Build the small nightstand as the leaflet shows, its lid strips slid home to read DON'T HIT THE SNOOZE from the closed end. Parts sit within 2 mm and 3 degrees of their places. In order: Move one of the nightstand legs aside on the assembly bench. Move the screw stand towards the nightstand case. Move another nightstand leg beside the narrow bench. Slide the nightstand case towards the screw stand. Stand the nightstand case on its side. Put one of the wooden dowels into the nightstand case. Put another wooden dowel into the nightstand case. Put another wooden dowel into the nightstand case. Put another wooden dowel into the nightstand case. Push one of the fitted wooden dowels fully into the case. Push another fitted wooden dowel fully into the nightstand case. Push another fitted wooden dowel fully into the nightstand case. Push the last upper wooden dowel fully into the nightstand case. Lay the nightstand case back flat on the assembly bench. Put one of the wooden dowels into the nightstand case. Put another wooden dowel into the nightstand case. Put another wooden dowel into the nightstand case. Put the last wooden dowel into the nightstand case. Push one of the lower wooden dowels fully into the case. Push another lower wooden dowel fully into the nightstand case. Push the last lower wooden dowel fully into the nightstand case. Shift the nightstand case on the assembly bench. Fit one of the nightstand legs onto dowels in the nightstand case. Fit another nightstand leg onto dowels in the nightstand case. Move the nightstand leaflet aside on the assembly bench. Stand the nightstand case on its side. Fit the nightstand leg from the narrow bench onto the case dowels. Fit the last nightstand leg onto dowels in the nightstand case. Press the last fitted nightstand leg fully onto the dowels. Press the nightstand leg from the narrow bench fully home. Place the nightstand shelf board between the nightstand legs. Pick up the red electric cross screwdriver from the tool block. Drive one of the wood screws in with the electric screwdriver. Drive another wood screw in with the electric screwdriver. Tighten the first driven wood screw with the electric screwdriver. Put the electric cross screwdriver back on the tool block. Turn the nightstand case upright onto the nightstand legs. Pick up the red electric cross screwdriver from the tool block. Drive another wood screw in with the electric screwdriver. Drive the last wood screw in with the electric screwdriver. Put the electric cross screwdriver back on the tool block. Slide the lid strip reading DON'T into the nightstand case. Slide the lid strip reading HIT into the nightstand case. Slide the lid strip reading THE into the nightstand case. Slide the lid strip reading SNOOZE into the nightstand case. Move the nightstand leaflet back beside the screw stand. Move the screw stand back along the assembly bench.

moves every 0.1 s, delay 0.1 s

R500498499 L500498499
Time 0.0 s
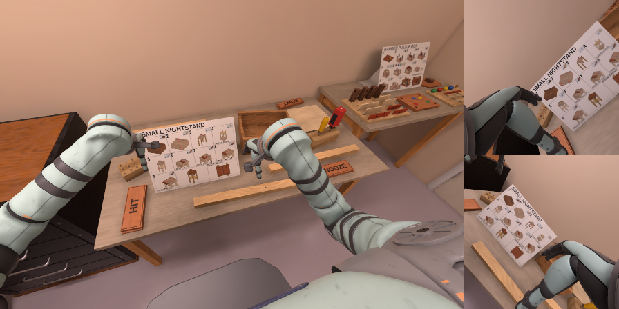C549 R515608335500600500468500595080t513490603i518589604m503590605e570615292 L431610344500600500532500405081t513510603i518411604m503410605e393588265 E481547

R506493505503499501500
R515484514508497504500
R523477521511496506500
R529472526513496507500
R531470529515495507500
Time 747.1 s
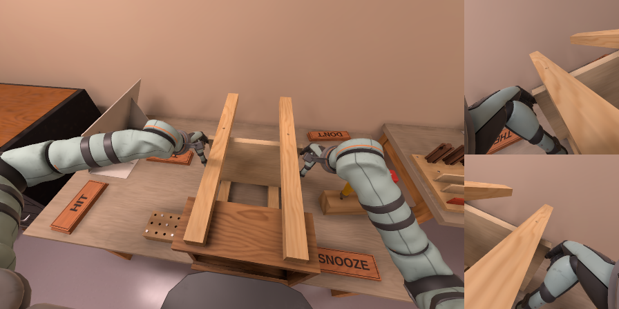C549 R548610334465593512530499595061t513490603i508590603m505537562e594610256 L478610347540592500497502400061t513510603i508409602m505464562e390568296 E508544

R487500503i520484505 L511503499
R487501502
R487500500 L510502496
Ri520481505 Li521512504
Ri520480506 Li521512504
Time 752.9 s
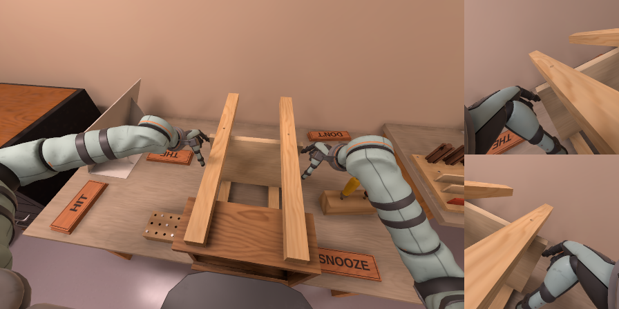C550 R552610335463592509525500597060t513490603i516588604m505537562e598608254 L476610348540592497491500400061t513510603i517410604m505464562e388566295 E508544

Li500497498
Ri499502499 Li500497498
Ri498501500 Li499497498
Li499497498
Li498497498
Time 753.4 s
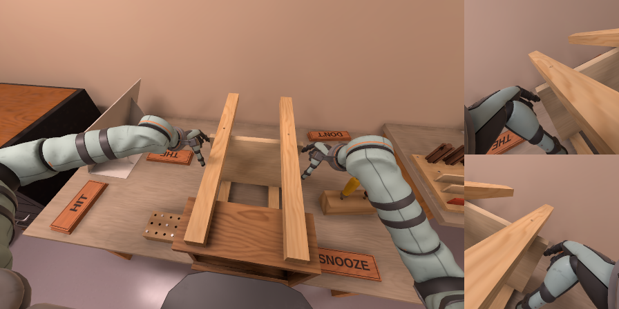C550 R552610335463592509525500597062t513490603i514592603m505537562e598608254 L476610348540592497490500400061t513510603i515409603m505464562e388566295 E508544

Ri499498501 Li498498499
Ri500498501 Li498501500
Li499501500
hold
hold
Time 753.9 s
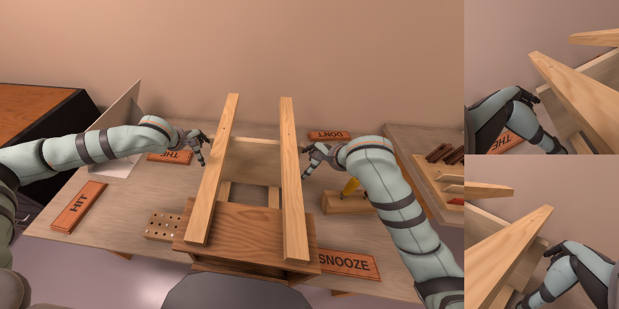C550 R552610335463592509525500597061t513490603i513590604m505537562e598608254 L476610348540592497490500400059t513510603i513414605m505464562e388566295 E508544

hold
Ri500499500 Li500497499
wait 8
Ri501499500
hold
Ri501499500
Ri501498501
Ri501496501
Ri501495501
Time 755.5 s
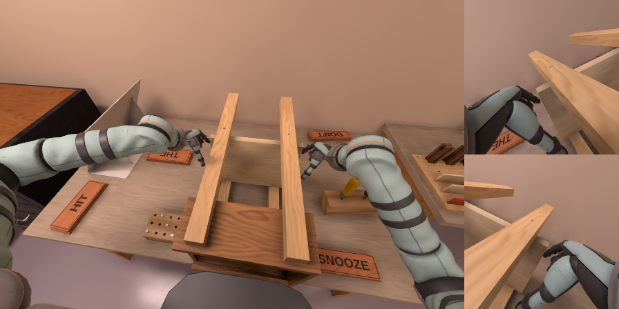C550 R552610335463592509525500597060t513490603i513588604m505537562e598608254 L476610348540592497490500400060t513510603i513412604m505464562e388566295 E508544

R501499500500499500500i501494501
R504501501500498501500i501495502
R504502501i500495502
R502501501
R500499500i499505499
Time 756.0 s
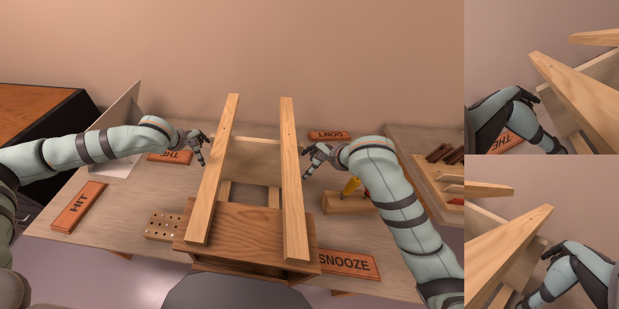C550 R553611335462592509523501597056t513490603i514580606m505537562e598608254 L476610348540592497490500400060t513510603i513412604m505464562e388566295 E508544

R498498499i499509498
R498498499i500508498
hold
hold
hold
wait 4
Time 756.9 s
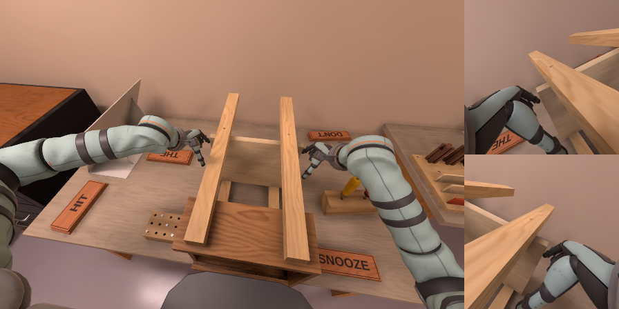C550 R553611336462592509523501597060t513490603i513588604m505537562e598608254 L476610348540592497490500400060t513510603i513412604m505464562e388566295 E508544

hold
hold
hold
hold
hold
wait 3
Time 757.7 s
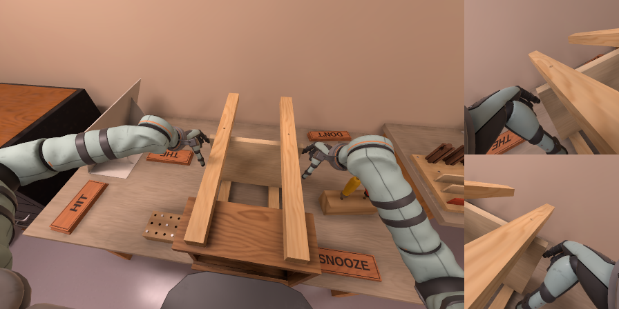C550 R553611336462592509523501597060t513490603i513588604m505537562e598608254 L476610348540592497490500400060t513510603i513412604m505464562e388566295 E508544

hold
hold
hold
hold
hold
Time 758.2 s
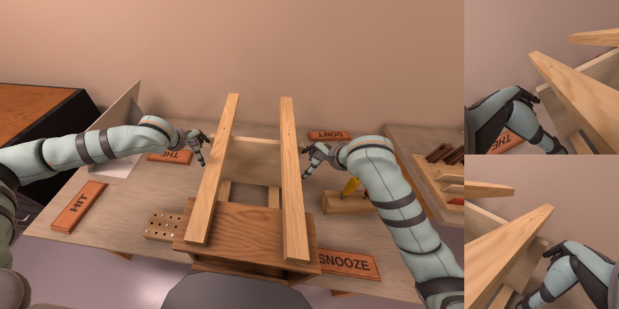C550 R553611336462592509523501597060t513490603i513588604m505537562e598608254 L476610348540592497490500400060t513510603i513412604m505464562e388566295 E508544

hold
hold
R499499499
hold
hold
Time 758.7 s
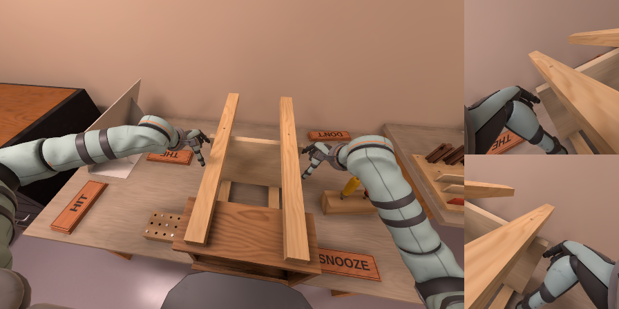C550 R552611336462592509523501597060t513490603i513588604m505537562e598608254 L476610348540592497490500400060t513510603i513412604m505464562e388566295 E508544

hold
Ri500502499
Ri500501499
hold
hold
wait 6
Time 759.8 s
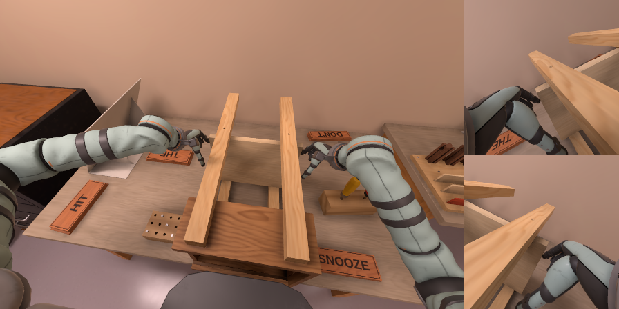C550 R552611336462592509523501597059t513490603i513586605m505537562e598608254 L476610348540592497490500400060t513510603i513412604m505464562e388566295 E508544

hold
hold
hold
hold
hold
hold
